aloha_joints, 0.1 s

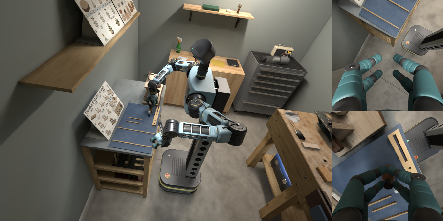R joints 60 54 -88 116 -116 78 97, 381 -187 97, 0 -1 -100, -85 53 0, 0, tips 18 -8 128, 19 5 126, -19 16 130, -19 -13 130. L joints 74 135 -69 133 -59 75 -155, 264 420 340, 24 -26 -93, -87 -48 -9, 21, tips 19 18 131, 19 -19 131, -19 -19 131, -19 18 131. Torso joints 816. Base. Camera 249 1031 1155, 0 -74 -67, -99 -9 11
[1.287, 2.359, -1.199, 2.321, -1.037, 1.311, -2.697, 0.19, 0.019, 0.018, 0.131, 0.019, -0.019, 0.131, -0.019, -0.019, 0.131, -0.019, 0.018, 0.131, 1.050, 0.943, -1.541, 2.026, -2.028, 1.363, 1.688, 0.00, 0.018, -0.008, 0.128, 0.019, 0.005, 0.126, -0.019, 0.016, 0.130, -0.019, -0.013, 0.130, 0.816, 0.000, 0.000, 0.000]

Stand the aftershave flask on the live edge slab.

[1.287, 2.359, -1.198, 2.320, -1.037, 1.312, -2.697, 0.19, 0.019, 0.019, 0.132, 0.019, -0.019, 0.131, -0.019, -0.019, 0.131, -0.019, 0.018, 0.131, 1.073, 0.957, -1.521, 2.059, -2.000, 1.396, 1.693, 0.08, 0.018, -0.014, 0.132, 0.019, 0.014, 0.131, -0.019, 0.014, 0.132, -0.019, -0.014, 0.131, 0.816, 0.000, 0.000, 0.000]
